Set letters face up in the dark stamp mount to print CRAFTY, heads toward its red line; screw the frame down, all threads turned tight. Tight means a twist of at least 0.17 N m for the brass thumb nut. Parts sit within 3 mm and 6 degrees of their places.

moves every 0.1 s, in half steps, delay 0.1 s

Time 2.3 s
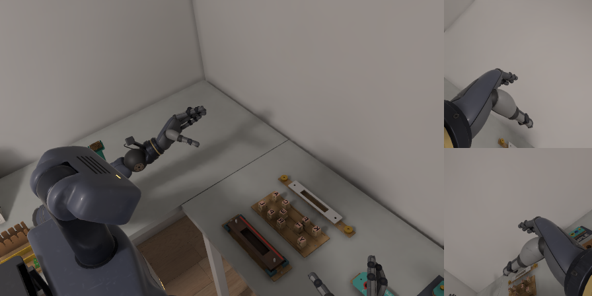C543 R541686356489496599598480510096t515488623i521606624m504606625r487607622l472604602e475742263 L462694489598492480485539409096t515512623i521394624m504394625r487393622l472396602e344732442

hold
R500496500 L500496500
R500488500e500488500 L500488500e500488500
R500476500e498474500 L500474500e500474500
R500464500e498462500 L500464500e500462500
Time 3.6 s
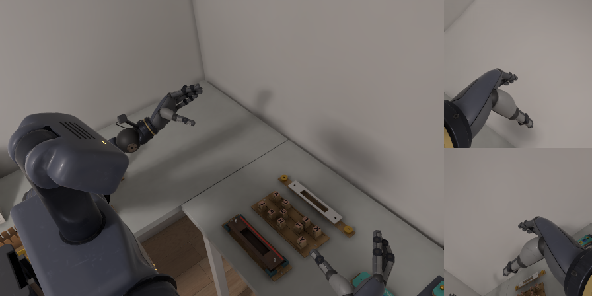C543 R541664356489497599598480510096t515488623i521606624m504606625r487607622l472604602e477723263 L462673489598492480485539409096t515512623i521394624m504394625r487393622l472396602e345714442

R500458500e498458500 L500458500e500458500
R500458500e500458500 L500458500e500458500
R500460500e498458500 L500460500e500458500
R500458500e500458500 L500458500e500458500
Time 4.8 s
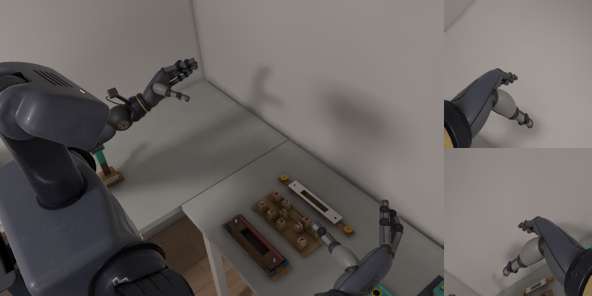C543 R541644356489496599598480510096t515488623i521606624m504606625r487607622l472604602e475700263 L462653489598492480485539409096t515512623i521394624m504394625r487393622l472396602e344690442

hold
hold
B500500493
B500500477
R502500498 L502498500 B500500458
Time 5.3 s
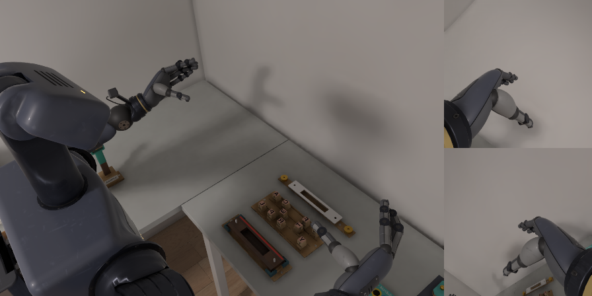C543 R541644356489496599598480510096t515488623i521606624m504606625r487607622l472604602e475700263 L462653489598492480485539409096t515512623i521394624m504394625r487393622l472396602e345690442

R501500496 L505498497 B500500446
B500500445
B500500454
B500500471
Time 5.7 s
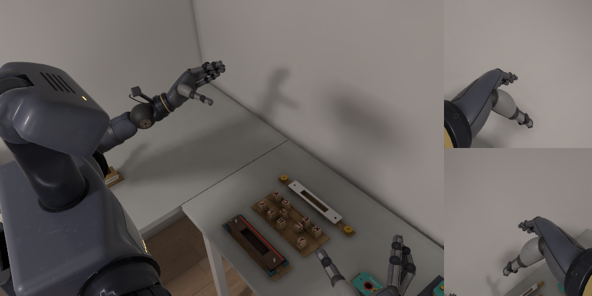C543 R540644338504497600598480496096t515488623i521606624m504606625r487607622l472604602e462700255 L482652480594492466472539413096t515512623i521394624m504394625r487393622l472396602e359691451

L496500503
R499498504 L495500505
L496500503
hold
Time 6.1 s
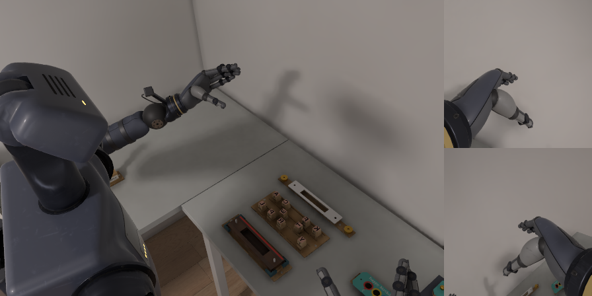C543 R539644331509496600598480490096t515488623i521606624m504606625r487607622l472604602e457700253 L489652477592491461467539414096t515512623i521394624m504394625r487393622l472396602e364690454

hold
hold
L500504500500500502500
L502518498505498505500
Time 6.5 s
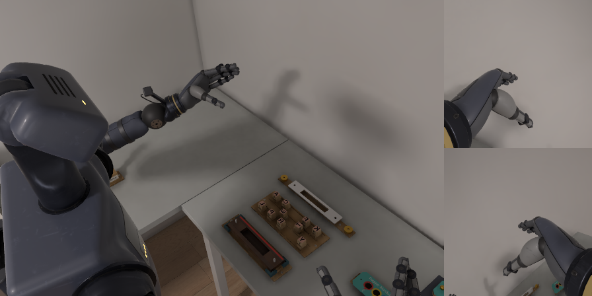C543 R540644331509496600598480491096t515488623i521606624m504606625r487607622l472604602e457700253 L488652477592492461467539414096t515512623i521394624m504394625r487393622l472396602e364690454

L506540491510494510500
L511564483516490517500
L513582477521488524500
L514600470527486531500
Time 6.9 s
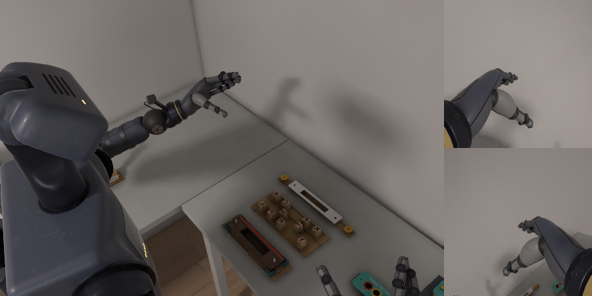C543 R539644332509497600598480491096t515488623i521606624m504606625r487607622l472604602e457700253 L490661475594501465468543416096t515512623i521394624m504394625r487393622l472396602e364693450

L513614463532484536500e505540438
L513620454535484540500
L512622448538486543500
L510616443540488545500
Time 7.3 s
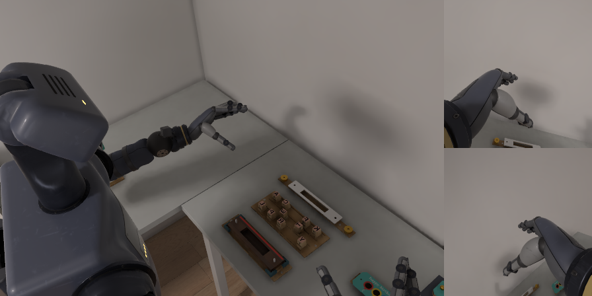C543 R539644332509497600598480491096t515488623i521606624m504606625r487607622l472604602e457700253 L493686468593531479465553423096t515512623i521394624m504394625r487393622l472396602e365702437

L508606439541488547500e517532417
L506592440538490545500
L502576442538490543500
L501560447537492539500
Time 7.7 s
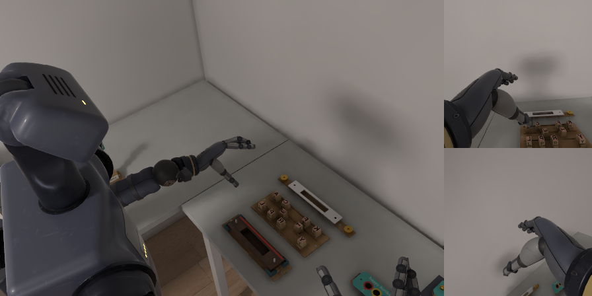C543 R540644331509497600598480491096t515488623i521606624m504606625r487607622l472604602e457700253 L494708457580560499454560434096t515512623i521394624m504394625r487393622l472396602e369709419

L500544451532492536500
L499530457527494531500
L499518465524494528500
L499510476519496523500
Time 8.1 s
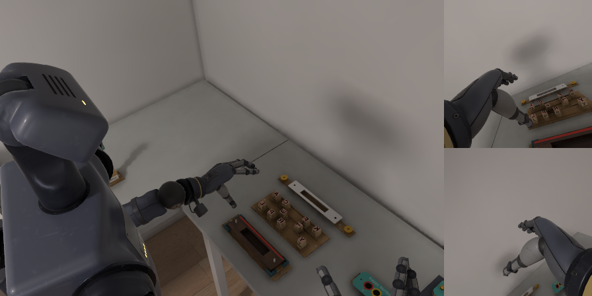C543 R540644331509496600598480491096t515488623i521606624m504606625r487607622l472604602e457700253 L493721446558578523439560448096t515512623i521394624m504394625r487393622l472396602e374712401

L499504484514498516500
L500502490508498509500
hold
hold
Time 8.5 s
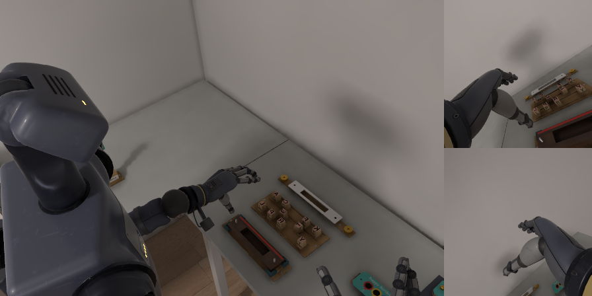C543 R540644331509496600598480491096t515488623i521606624m504606625r487607622l472604602e457700253 L492723442547582533433558453096t515512623i521394624m504394625r487393622l472396602e377713394

hold
hold
Li499500500m500513500r500505501
Li496500500m500539491r500528499l501515506
Li495500500m501556468r501560478l505546502
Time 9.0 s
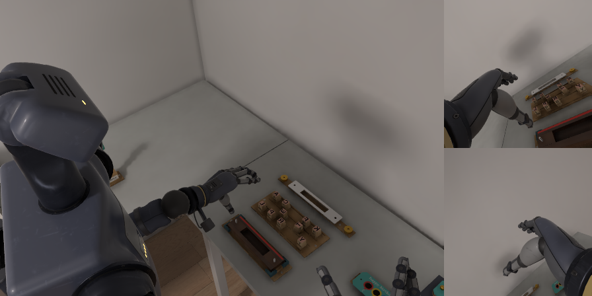C543 R540644331509496600598480491096t515488623i521606624m504606625r487607622l472604602e457700253 L492723442547582533433557452096t515512623i521394624m504397625r487394622l472396602e377713393

Li495500500m502546454r502558452l507563477
Lm502523460r504534448l506547454
Lm501506479r502508467l504518458
Li500499500l500500480
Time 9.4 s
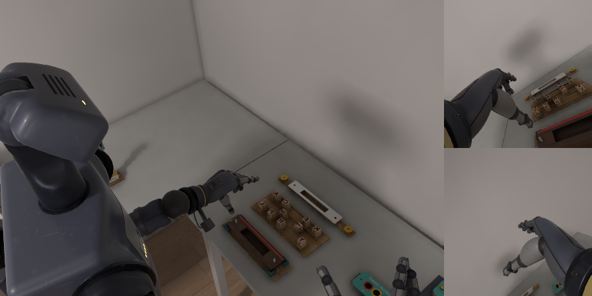C543 R540644331509496600598480491096t515488623i521606624m504606625r487607622l472604602e457700253 L492723442547582533433557452072t515512623i516395624m505454587r490458588l477454593e377713393

Lr500499497l501500496
Lr500500499l500500498
L507504496498500502500t500494502i500506502l500500497e507504513
L524512489492500510500t500488501i500512501e527516533
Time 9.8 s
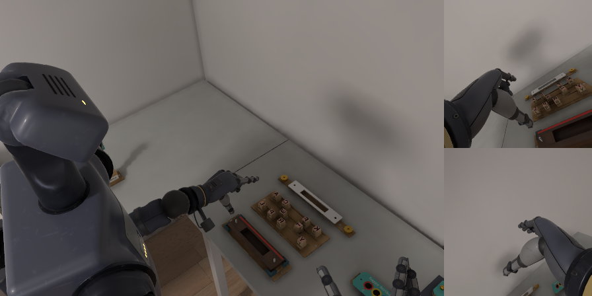C543 R540644331509496600598480491096t515488623i521606624m504606625r487607622l472604602e457700253 L492723442547582533433557452071t515512623i515395624m506457575r490460567l479462562e377713393

L543520483487500517500i500512501e553526550
L561528477483500524500t500489500i500511500e578530561
L568532473481500526500t500489500i500511500e595526564
L570534471480500529500t500488500i500511500e603518564
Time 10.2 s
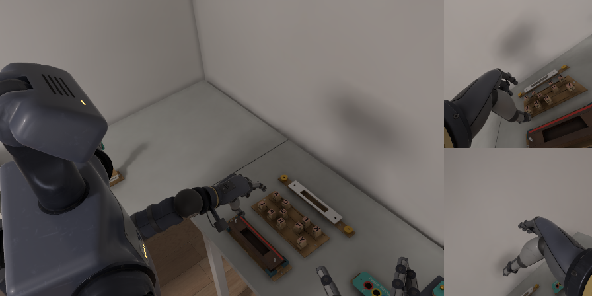C543 R539644331509496600598480491096t515488623i521606624m504606625r487607622l472604602e457700253 L500727438537589526428545448052t515500624i515409626m506457575r490460566l478461560e388717403

L570534471480500529500t500488500i500511500e607510559
L570534471480502529500t500489500i500511500e608500555
L571536471479502527500t500490500i500512500e607490553
L571540471479500527500t500491500i500506500e606480555
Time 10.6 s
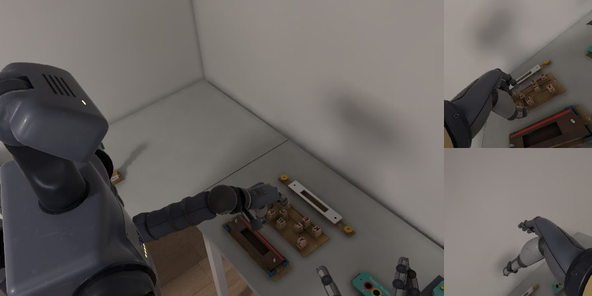C543 R539644331509496600598480491096t515488623i521606624m504606625r487607622l472604602e457700253 L515735431517598512420521443030t515485625i515423626m506457575r490460566l478461560e411720415

L566544472482500522500t500495500i500503500e593476554
L552548477489500515500t500495499i500509498m500500499r500500499e565476548
L536544484t500499500i500503500m500499500r500499500e540482536
L521532492498500500500t500495499i500506499e519488523
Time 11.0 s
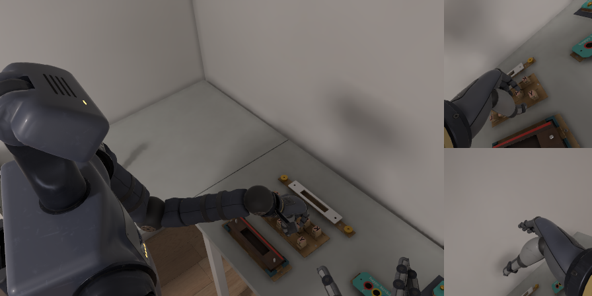C543 R540644331509496600598480491096t515488623i521606624m504606625r487607622l472604602e457700253 L528745425500600501419501442018t515477624i515431625m506457574r490460566l478461560e430715426

L509518494t501483496i502515496m500500498r500499498l501499498e509492514
L504508497t500499500i500498500m500500501r500501500l501500500e505494513
Lm500500501r500501500e503496514
Lm500500501
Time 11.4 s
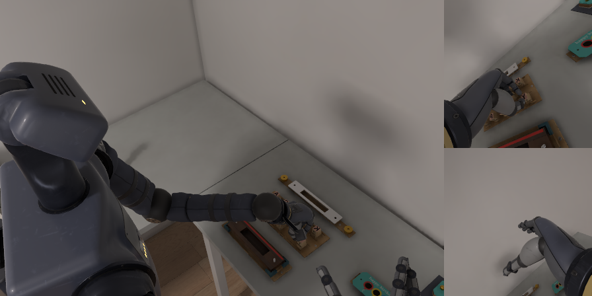C543 R539644331509497600598480491096t515488623i521606624m504606625r487607622l472604602e457700253 L531750423500600500419500442002t516467622i516442623m506456573r490459565l479461558e433713430

hold
hold
L502510502
L505520503e504494511
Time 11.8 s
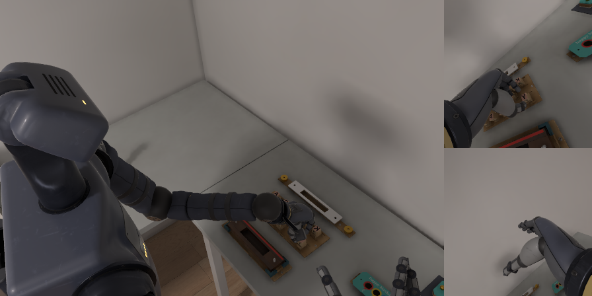C543 R540644331509496600598480491096t515488623i521606624m504606625r487607622l472604602e457700253 L531750424500600500419500442015t515474624i516432625m506456574r490460566l479461559e433713431

L505528503e507492521
L503526504e503494516
L498522502
L500512498
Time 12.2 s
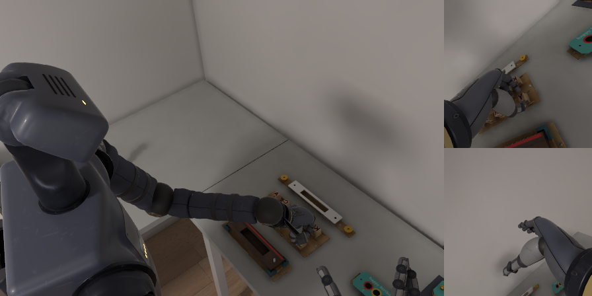C543 R540644332509496600598480491096t515488623i521606624m504606625r487607622l472604602e457700253 L532755424500600500419500442015t515474624i516432625m506456574r490460566l479461559e434712434

L498506498
hold
hold
hold
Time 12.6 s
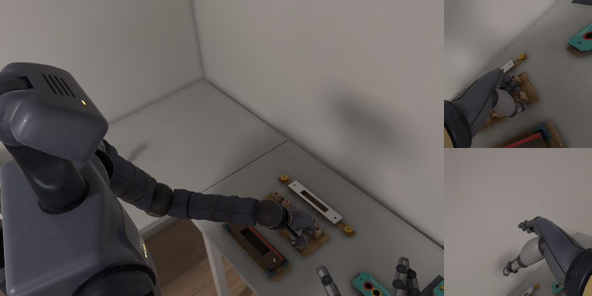C543 R540644331509496600598480491096t515488623i521606624m504606625r487607622l472604602e457700253 L532757424500600500419500442015t515474624i516432625m506456574r490460566l479461559e433712434

Lt500495500i500504500
hold
Li500504500
Lt500496500i500504500
Li500504500
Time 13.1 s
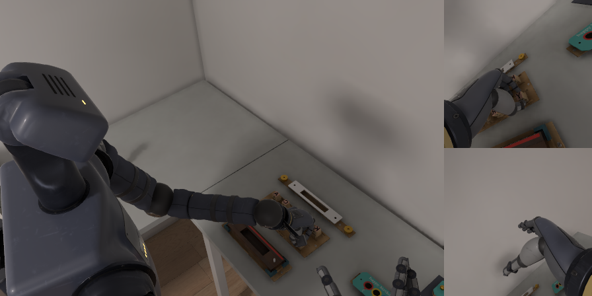C543 R540644331509496600598480491096t515488623i521606624m504606625r487607622l472604602e457700253 L532757424500600500419500442009t515470624i516436625m506457574r490460566l479461559e433712434

Lt500497500i500504500
Lt500499499i500502499
Lt500496499i500504499m500500498r500499498l500499498
L500494500m500500497r500500497l500500498
L500484500t500495499i500504499m500500497r500500497l500500497
